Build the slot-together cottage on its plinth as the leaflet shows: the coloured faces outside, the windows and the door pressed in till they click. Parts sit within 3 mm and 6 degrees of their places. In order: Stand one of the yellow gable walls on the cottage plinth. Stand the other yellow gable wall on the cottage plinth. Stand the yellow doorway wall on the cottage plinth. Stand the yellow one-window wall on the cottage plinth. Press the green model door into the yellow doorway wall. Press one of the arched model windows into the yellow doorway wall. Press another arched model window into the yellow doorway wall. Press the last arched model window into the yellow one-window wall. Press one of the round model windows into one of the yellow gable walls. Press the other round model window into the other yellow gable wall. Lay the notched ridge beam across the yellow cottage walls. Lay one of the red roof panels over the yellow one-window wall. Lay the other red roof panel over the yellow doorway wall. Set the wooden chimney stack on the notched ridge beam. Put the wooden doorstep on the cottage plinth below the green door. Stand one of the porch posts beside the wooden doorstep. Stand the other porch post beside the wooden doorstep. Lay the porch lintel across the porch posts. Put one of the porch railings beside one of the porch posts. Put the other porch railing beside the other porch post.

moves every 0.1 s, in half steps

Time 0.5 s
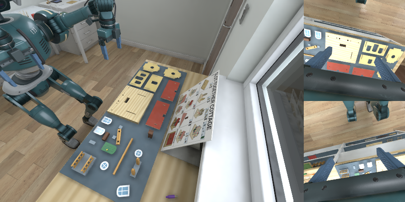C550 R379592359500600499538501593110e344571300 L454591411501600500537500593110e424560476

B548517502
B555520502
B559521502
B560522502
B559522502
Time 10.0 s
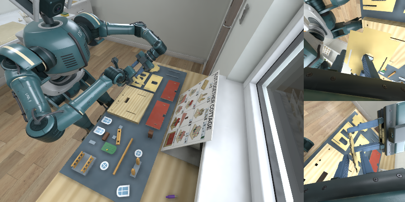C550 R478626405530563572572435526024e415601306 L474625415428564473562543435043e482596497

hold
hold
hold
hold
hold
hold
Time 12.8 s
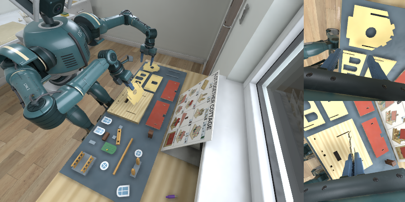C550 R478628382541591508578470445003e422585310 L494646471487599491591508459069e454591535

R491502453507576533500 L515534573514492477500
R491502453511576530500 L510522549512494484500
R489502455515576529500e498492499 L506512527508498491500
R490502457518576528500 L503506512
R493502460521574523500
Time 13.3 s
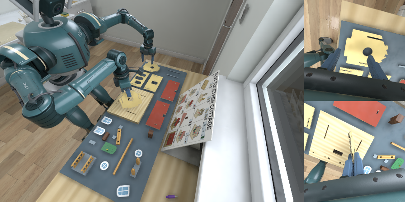C550 R475628369515599499528495404003e422583310 L497651483500600500593500463069e447590539

R493504462524574520500
R494504466525570516500
R496506470522560512500
R498506478517546508500
R500506485511530503500
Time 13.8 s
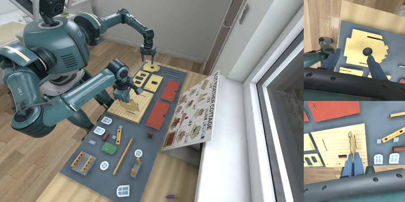C550 R473629361505599514471515406003e415587305 L497651483500600500593500463069e447590539

R500508494506516500500
R499514498
R500514500
hold
R500502500500500500500
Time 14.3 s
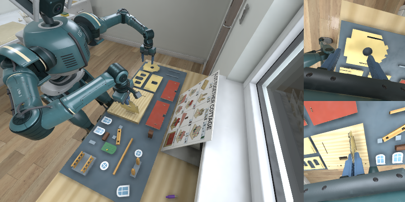C550 R473632360506599516464517408003e413589303 L497651483500600500593500463069e447590539

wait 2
R502502499
R502506499
R502510501
R502510501
R502508499
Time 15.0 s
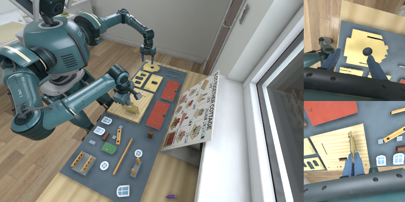C550 R474634360506599516464517408003e414590303 L497651483500600500593500463069e447590539

R500506500
R499506498
R499504496
hold
R498500501496500501500
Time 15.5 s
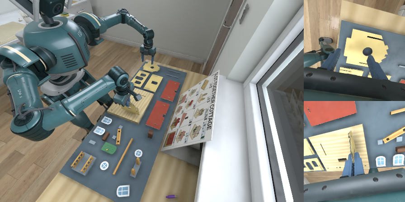C550 R474635360506599516464517408003e413591303 L497651483500600500593500463069e447590539

R501498504491500505500
R502498508489500505500
R505498509488500503500
R503500510488500503500
R503500510490500503500
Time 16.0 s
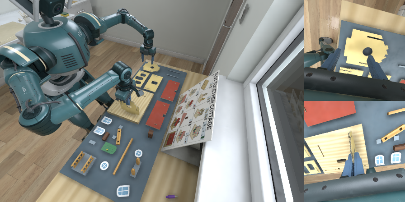C550 R474634362503600507463507407003e418588307 L497651483500600500593500463069e447590539

R505500509491500505500
R504500507491500505500
R502502508492500502500
R502504506494500502500
R501506504
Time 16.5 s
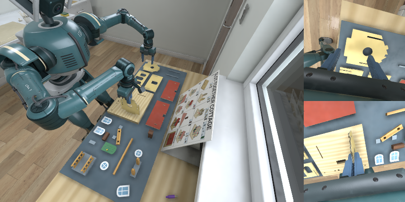C550 R475635364500600499463499407003e422587311 L497651483500600500593500463069e447590539

R501510504
R501512502
R501514502
R501516502
R500500500
hold
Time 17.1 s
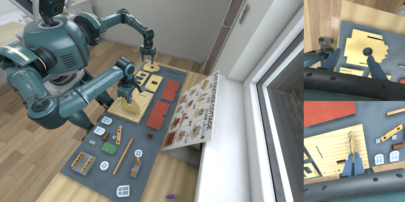C550 R475635364500600498463499407003e423587311 L497651483500600500593500463069e447590539

hold
R500502500
R500502500500500500500
hold
R501504502
R499506502
R499508502
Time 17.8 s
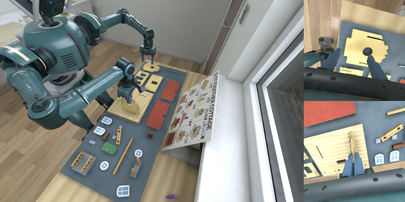C550 R475635364500600499463499407003e423587311 L497651483500600500593500463069e447590539

R501510502502500501500
hold
R501510504
hold
R499512502
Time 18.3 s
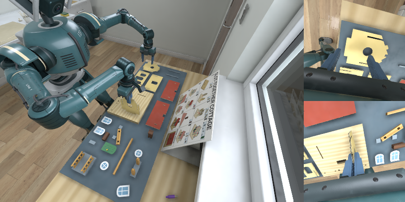C550 R475635364500600498463498407003e423587312 L497651483500600500593500463069e447590539

hold
R498510501
R500510500
hold
hold
